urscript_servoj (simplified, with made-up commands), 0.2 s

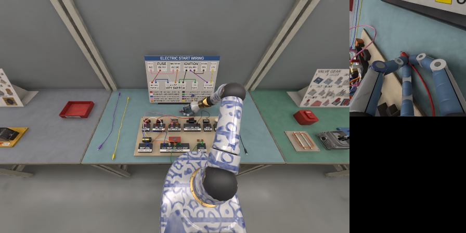R joints 17 65 7 83 57 57 39, 593 81 15, 9 78 -62, -6 -62 -78, 6, tips 0 -9 147, 11 4 145, -11 4 145. Torso joints 577. Base. Head 0 55. Camera 11 150 770, 57 0 -82, 0 -100 0
servoj([0.2999, 1.1397, 0.1183, 1.4494, 0.9977, 0.9982, 0.6796])
rq_move(244)
set_thumb([0.000, -0.009, 0.147])
set_index([0.011, 0.004, 0.145])
set_middle([-0.011, 0.004, 0.145])
set_torso([0.577])
set_base([0.000, 0.000, 0.0000])
set_head([-0.0002, 0.9603])

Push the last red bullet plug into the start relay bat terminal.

servoj([0.2968, 1.1506, 0.1180, 1.4412, 0.9966, 0.9961, 0.6816])
rq_move(236)
set_thumb([0.000, -0.006, 0.145])
set_index([0.012, 0.011, 0.148])
set_middle([-0.014, 0.011, 0.148])
set_base([0.000, 0.000, 0.0004])
